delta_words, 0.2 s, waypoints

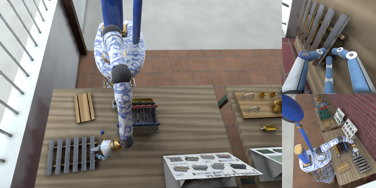R -195 1080 206, -70 71 -9, 70 71 10, 18, tips 0 -17 147, 15 8 147, -14 9 147. Base. Camera 1114, 5 87 48, 100 -6 0

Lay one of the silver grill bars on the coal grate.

R left 8 down 6 near 2 tipaway 0 open 1t500501501i501500500m500499500 B500501500
